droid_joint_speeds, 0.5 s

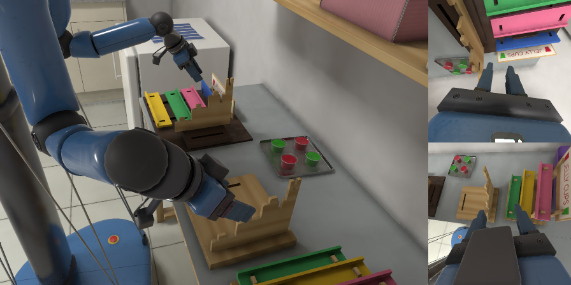R joints 58 6 113 47 -105 -63, 422 -468 320, 66 29 -70, 41 -91 0, 64. L joints 2 -14 120 -4 -73 -12, 464 245 213, 54 9 -84, 12 98 18, 30. Torso joints 845. Base. Camera 300 -854 738, 17 78 -60, 98 -18 5

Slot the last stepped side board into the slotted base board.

[0.00, 0.00, 0.00, 0.00, 0.00, 0.00, 0.31, -0.11, 0.04, -0.03, -0.07, -0.03, -1.25, 0.68, 0.000, 0.000, 0.000, 0.000]
